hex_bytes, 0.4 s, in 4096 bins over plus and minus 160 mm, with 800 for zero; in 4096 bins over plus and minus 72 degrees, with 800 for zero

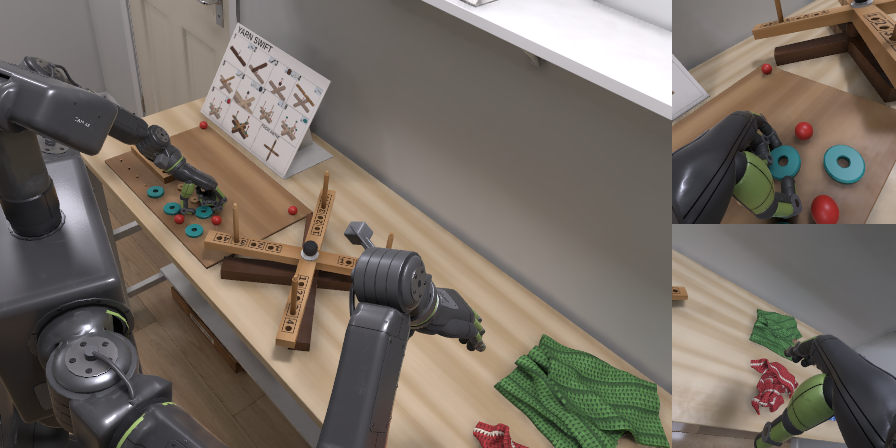R 188 657 482, 0 100 0, 89 0 45, 96, tips 15 -12 123, 21 106 124, 4 106 125, -13 107 122, -28 104 102. L -246 1017 1109, 9 92 -38, -97 0 -24, 23, tips 16 -21 106, 17 -72 107, 6 -44 72, -10 -40 64, -21 -39 57. Base. Camera 1023, 6 67 74, 100 -9 0

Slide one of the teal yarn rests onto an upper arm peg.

8008008008008008000008008008008008008008008008008008008008008008008087FD7E6800800800EBE80C7E97FA80580D80380D7FE7C78018017D18037F87E2800800800
